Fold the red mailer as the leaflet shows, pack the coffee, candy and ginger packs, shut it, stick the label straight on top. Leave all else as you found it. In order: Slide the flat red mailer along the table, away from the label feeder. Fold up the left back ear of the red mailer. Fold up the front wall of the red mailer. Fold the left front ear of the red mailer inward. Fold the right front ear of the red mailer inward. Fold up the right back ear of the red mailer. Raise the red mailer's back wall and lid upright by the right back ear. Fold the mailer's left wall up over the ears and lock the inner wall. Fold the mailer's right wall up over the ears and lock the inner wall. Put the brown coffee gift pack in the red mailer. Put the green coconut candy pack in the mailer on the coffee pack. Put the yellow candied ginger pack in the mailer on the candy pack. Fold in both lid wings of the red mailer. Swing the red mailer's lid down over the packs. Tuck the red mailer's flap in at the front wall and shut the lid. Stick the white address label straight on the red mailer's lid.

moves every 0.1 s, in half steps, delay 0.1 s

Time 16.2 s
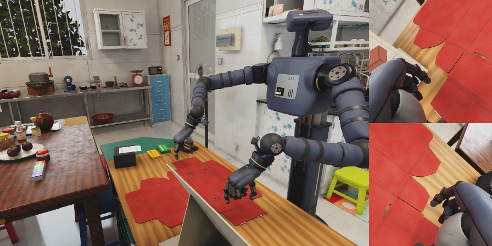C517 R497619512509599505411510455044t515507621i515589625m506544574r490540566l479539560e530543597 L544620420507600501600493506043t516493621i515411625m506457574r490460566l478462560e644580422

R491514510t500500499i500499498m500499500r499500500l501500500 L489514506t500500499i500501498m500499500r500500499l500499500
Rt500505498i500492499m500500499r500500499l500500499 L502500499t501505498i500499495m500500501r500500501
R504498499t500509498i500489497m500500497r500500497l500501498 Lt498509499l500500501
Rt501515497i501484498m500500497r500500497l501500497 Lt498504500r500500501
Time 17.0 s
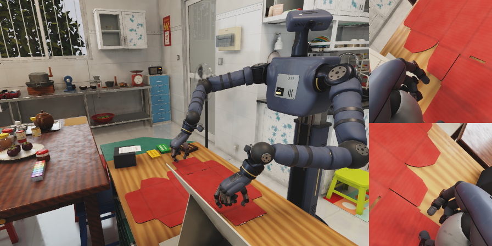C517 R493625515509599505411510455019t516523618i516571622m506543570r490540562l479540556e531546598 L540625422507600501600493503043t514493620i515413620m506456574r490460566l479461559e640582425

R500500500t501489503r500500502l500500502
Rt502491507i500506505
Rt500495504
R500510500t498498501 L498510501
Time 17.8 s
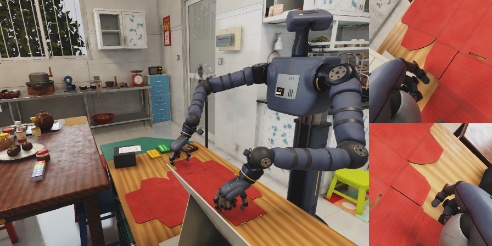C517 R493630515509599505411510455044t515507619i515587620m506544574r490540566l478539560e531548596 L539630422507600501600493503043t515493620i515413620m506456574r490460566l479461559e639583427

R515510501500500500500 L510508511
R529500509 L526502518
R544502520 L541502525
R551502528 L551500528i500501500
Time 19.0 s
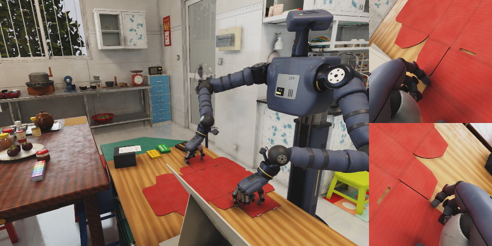C517 R512633525509600504411510455043t515507619i515587621m506544574r490540566l478539560e535550608 L558633434506600501600494503043t515493620i515414621m506456574r490460566l479461559e658586426

R500494500i500499499 L500490500
R500478500 L500466500500502500500
R499464498t500499501i500500501 L496460499501510504500t500498499i500501500
R499462498i500502501 L491480499502522510500t501493500i501506500m500500498r500500498l500500499
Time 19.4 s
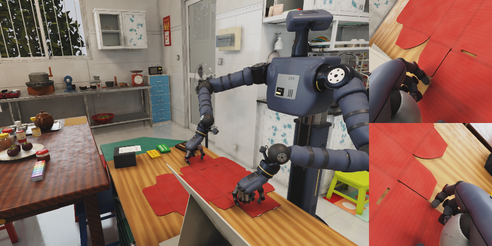C517 R512631525509599505411510455043t515507619i515586620m506544574r490540566l478539560e535549609 L558630434507600501600493502042t515493620i515414621m506456574r490460566l479461559e658585425

R501466497t500498503i500503503 L482500498503530514500t500497494i500503494m501500500r499500500l501500500
R503468497 L471508496505532513500t500493500i500506500m500500499r500500499l500500499
R502472495t500498504i500502504 L460510495505532513500t500503498i500498496m500500501r500500501l500500501
R503474490 L454512496505534515500t500499495i500500496
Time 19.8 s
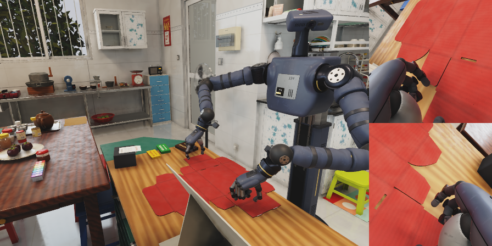C517 R513624524509599505411510455046t515505622i515589623m506544574r490540566l478539560e534546610 L554629433499600502598502483035t515488616i515419617m506456574r490460566l479461559e657583423

R505476490t501497502i500502502 L452514496504534516500t501495498i501505498m500500499r500500499l500500499
R506476487t500498500 L449514495503532514500t500501497i500500496m500500501r499500500l501500500
R506476487t500497500i500503500 L451514494503532514500t500498493i500502493r499500500
R506476487 L453512494504534516500m500500501r500500501l500500501
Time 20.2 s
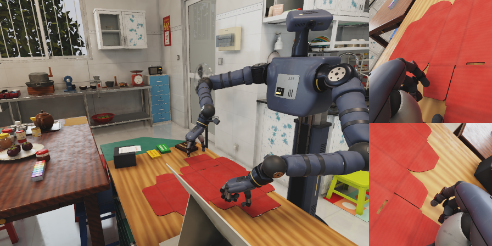C517 R513618522509599505411510455050t515502625i515591625m506544574r490540566l478539560e533544609 L543632432490599507591512460031t516485615i516422615m506456573r490460565l479461559e647583424

R505482492 L464510496502526512500t500498495i500501497
L482504498502512506500t500495499i501505498m500500498r500500499l500500499
R502498499 Lt501500500i500499500m500500499r500499500l501500500
Lt500497499i500502499m500500499r500500499l501500499
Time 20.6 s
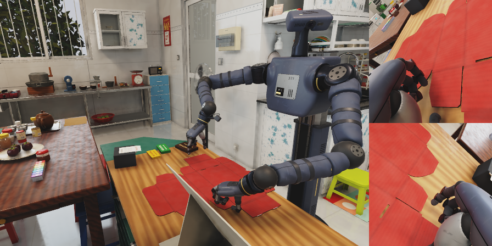C517 R514615520509599505411510455053t515500624i515593625m506544574r490540566l478539560e533543608 L535634432483598512581520445029t516484608i516423608m506456574r490460566l478461560e637583427

L503500501498500501500t500502499i500498500m500500501r500500501l500500501
hold
hold
Li500499500
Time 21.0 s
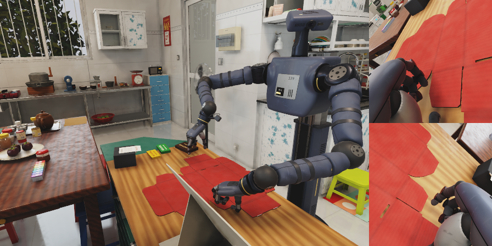C517 R514615520509599505411510455053t515500625i515593625m506544574r490540566l478539560e533543608 L535633432483598511581520444029t516484607i516423608m506456574r490460566l478461560e637583427

R504500499499500498500
R509502495498500494500e498496494
R516506490496502489500e498498494
R521508488493506486500e499500496
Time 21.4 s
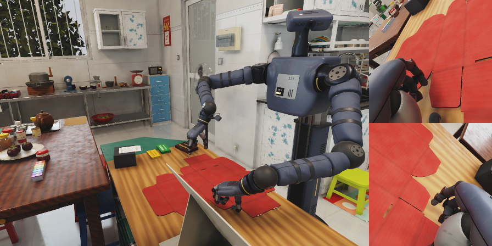C517 R516615519512599504411512455053t515500625i515593625m506544574r490540566l478539560e533542608 L535633432483598511581520444029t516484607i516422608m506456574r490460566l478461560e638583427

R529508485491508480500
R534506481489508476500
R540506477488510473500
R547504472486512469500e500506494
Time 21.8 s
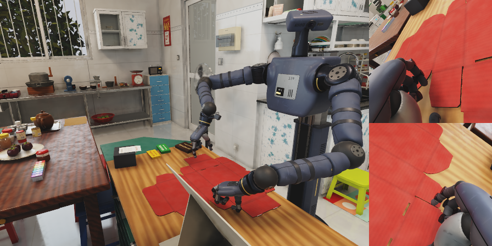C517 R523617516527596496412523459053t515500625i515593625m506544574r490540566l478539560e532543607 L535633432483598511581520444029t516484607i516422608m506456574r490460566l478461560e638583427

R550500469484514463500e499504492
R555496465483516459500e499506492
R558492460482520456500e500514489
R558484455480522452500e501514491
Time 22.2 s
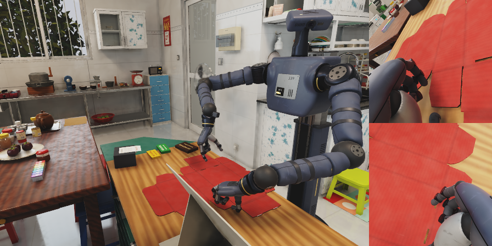C517 R535616508552583480417543465053t515500625i515593625m506544574r490540566l478539560e532545605 L535634432483598511581520444029t516484607i516422608m506456574r490460566l478461560e637583427

R558476453481526447500e501514491
R556468450480528446500e501514491
R553462447481530441500e502516489
R545454443482532439500e502516489
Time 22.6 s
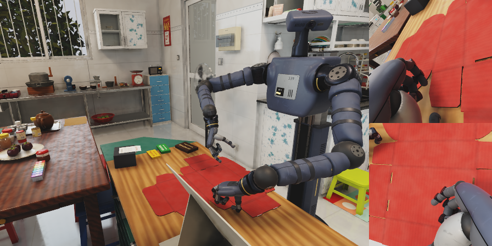C517 R549609496573554458433569472053t515500625i515593625m506544574r490540566l478539560e533548603 L535633432483598511581520444029t516484607i516422608m506456574r490460566l478461560e638583427

R536448442482536434500e502518489
R528442443484538431500e503520490
R514436444485540429500e505520490
R501436444488542426500e504520488
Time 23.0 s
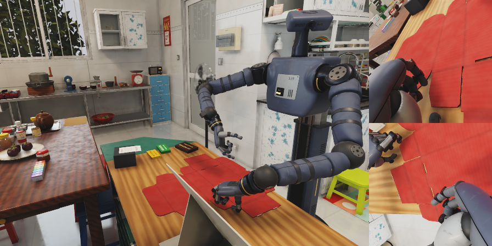C517 R556596483574509433467591476053t515500625i515593625m506544574r490540566l478539560e533552600 L535634432483598511581520444029t516484607i516422608m506456574r490460566l478461560e638583427

R488438445489544423500e504520488
R475444449490544421500e506522487
R462448454493546417500e507522489
R451458460497546416500e509524488
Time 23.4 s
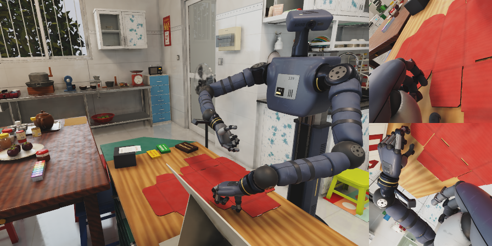C517 R551581470541469414514595473053t515500625i515593625m506544574r490540566l478539560e534556597 L535633432483598511581520444029t516484607i516422608m506456574r490460566l478461560e638583427

R443472466499544415500e509524488
R437484472501544415500e509524488
R436498476502544412500e509526488
R438512482504542411500e509524488
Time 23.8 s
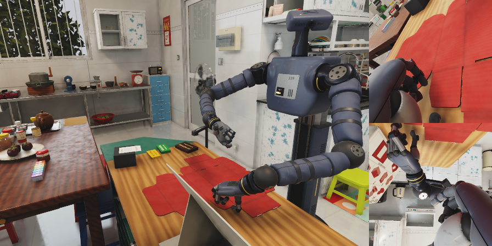C517 R536576463486461409558571460053t515500625i515593625m506544574r490540566l478539560e535560595 L535634432483598511581520444029t516484607i516422608m506456574r490460566l478461560e637583427

R441526490506540413500
R449540495508538412500
R457550499510536411500
R468558501511532413500
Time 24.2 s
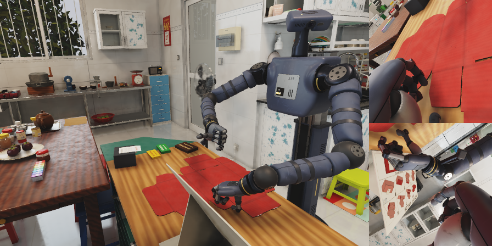C517 R522584461443491419577527443053t515500625i515593625m506544574r490540566l478539560e538566592 L535633432483598511581520444029t516484607i516422608m506456574r490460566l478461560e638583427

R482560502512530415500e511520490
R494566507514528416500e514522491
R500566511518528421500
R497562520525530429500e507514491
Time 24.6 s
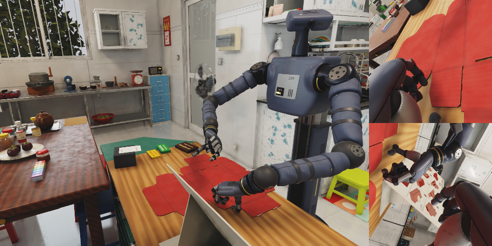C517 R518599463435539434566486427053t515500625i515593625m506544574r490540566l478539560e540569590 L535633432483598511581520444029t516484607i516422608m506456574r490460566l478461560e637583427

R494554530532526442500e502508495
R499544537536520453500e501502496
R506536538534514460500e501500496
R514528539533510462500e501500496
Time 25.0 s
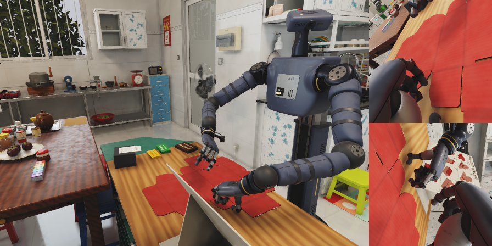C517 R518612470450576459545483412053t515500625i515593625m506544574r490540566l478539560e541571588 L535633432483598511581520444029t516484607i516422608m506456574r490460566l478461560e638583427

R521522539531508463500e499500496
R526516535528504466500e499498496
R528510535525502470500e499498496
R529506532524500472500e501500496
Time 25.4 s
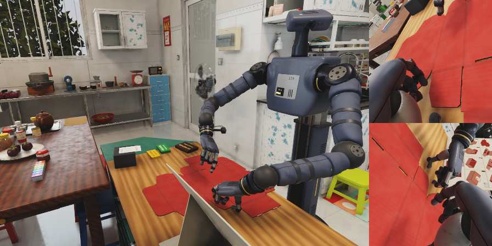C517 R524617479471594480537492408053t515500625i515593625m506544574r490540566l478539560e541571588 L535633432483598511581520444029t516484607i516422608m506456574r490460566l478461560e638583427

R528502530520500473500e501500496
R529498526517498477500e499500498
R524496525516498479500e499500498
R520496520513496483500
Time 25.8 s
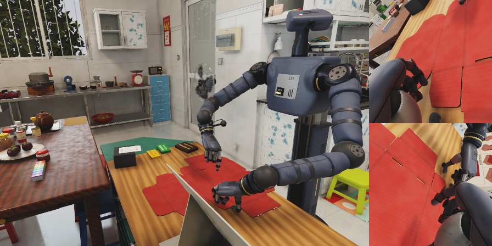C517 R531617486489599494537499407053t515500625i515593625m506544574r490540566l478539560e541571587 L535634432483598511581520444029t516484607i516422608m506456574r490460566l478461560e637583427

R517496517510496486500
R513496512507498491500
R509496507506500493500
R506498504
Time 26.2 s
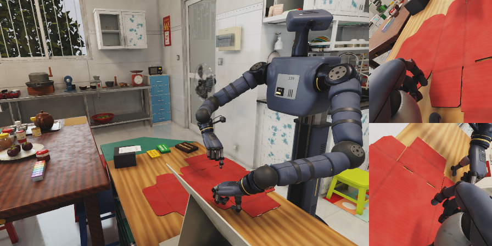C517 R534617490498600501539501408053t515500625i515593625m506544574r490540566l478539560e540571587 L535633432483598511581520444029t516484607i516422608m506456574r490460566l478461560e638583427

hold
hold
R498534501500498500500
R497568503
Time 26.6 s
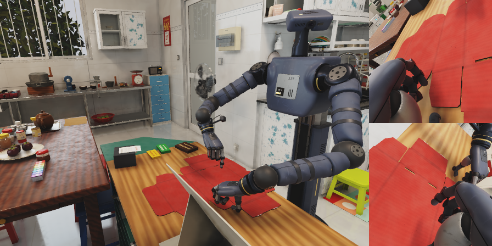C517 R535617490499600502539502408053t515500625i515593625m506544574r490540566l478539560e540571587 L535633432483598511581520444029t516484607i516422608m506456574r490460566l478461560e638583427

R499576503500498500500
R500560500
R501544504
R501532508
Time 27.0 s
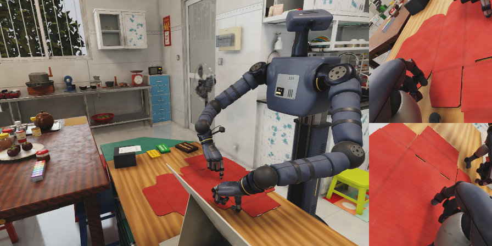C517 R535632490499600502540502408053t515500625i515593625m506544574r490540566l478539560e544576586 L535633432483598511581520444029t516484607i516422608m506456574r490460566l478461560e638583427

R498528513
R499534515
R499536515
hold
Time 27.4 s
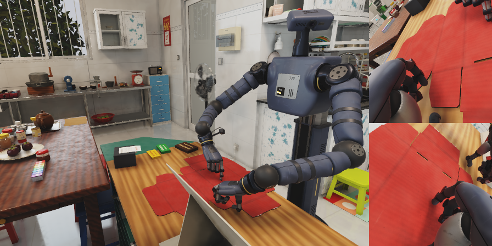C517 R535633491499600500540500408054t514501624i514595625m506544574r490540566l478539560e545577587 L536633432483598511581520444029t516484607i516422608m506456574r490460566l478461560e637583427

Rt501499500i501497501
hold
Ri502496501 L496504499
L492514501
Rt502498500i502495501 L491524503502502499500
L490520508
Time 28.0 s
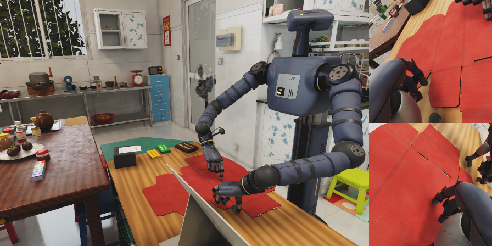C517 R535633491499600500540500408053t514501624i514595625m506544574r490540566l478539560e545577587 L536634432483598511581521444029t516484607i516422608m506456574r490460566l478461560e637583428

Rt502498500i502495501 L489512510
Ri502494501 L489510517
Rt502497500 L488508519
Ri502493501 L490504514
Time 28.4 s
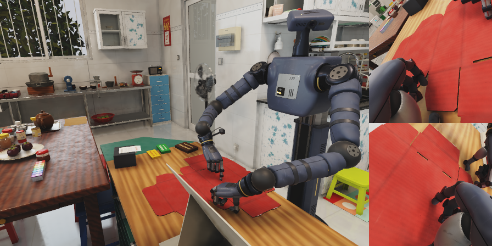C517 R535633491498600500540500408053t515501624i515595625m506544574r490540566l478539560e545577587 L534636434483598512580521444029t515484607i516422608m506456574r490460566l478461560e635584429

L493500509t502500500
L493490509
Ri502494502 L490478514
Ri502494502 L487462522t503498499
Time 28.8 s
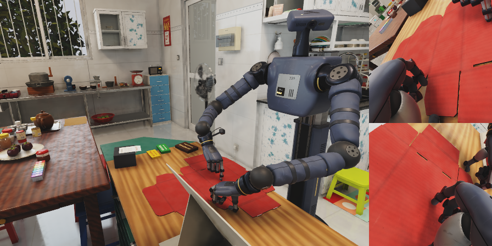C517 R535633491499600499540500408054t515500624i515594625m506544574r490540566l478539560e545577587 L534635435483598512580520444031t514486608i516422608m506456574r490460566l478461560e635584429

L482452532t504497499
Ri502494501 L475450543
Rt500505501i501496501l501500499 L472458551502498499500t504498500
Rt499512501i500492501m500500497r500501498l501501498 L474482550504494501500t502495500i500504499m500500499r500500499l501500499
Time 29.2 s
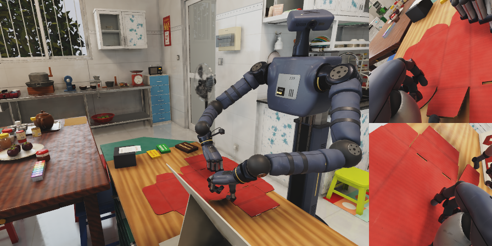C517 R534633491499600499540499408056t516498624i515593626m506544574r490540566l478539560e545577588 L531625439483598511580520444031t514486607i516422608m506456574r490460566l478461560e634582428

Rt500518501i501486501r500500497l501500497 L476508545506490504500t502495500i501505499m500500497r500500497l501500498
Rt500521500i501482500m500500497 L478526540504488505500t501495499i501506498l501500497
Rt501522500i502480500m500500497r500500497l500500497 L478536538504486505500t501494499i501506499m500500497r500500497
Rm500500497r500500497 L476542541507486506500t500496500i500505499m500500497r500499498l500500498
